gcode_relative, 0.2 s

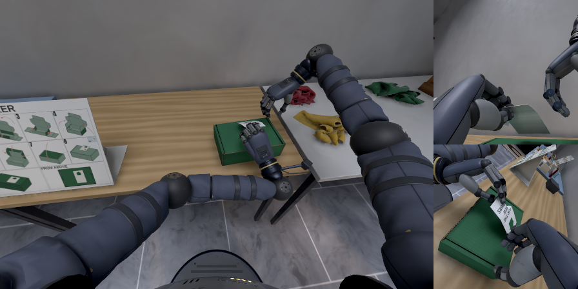R 629 -227 918, -1 -1 -100, -20 98 -1, 33, tips 15 23 124, 21 71 125, 4 71 125, -13 71 121, -27 73 110. L 544 -128 924, 96 18 -20, -11 -41 -91, 0, tips 16 -43 124, 22 -52 125, 4 -49 125, -12 -46 121, -28 -49 109. Base. Head 0 49. Camera 128 0 1303, 66 0 -75, 0 -100 0

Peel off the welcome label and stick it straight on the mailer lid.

T1 G91 G1 X0.2 Y7.0 Z0.1 A0.5 B0.0 C0.7 S33.5
T2 G91 G1 X-0.9 Y5.7 Z0.2 A0.0 B0.0 C0.6 S0.0
M100 (base) 1.7 0.0 -1.1
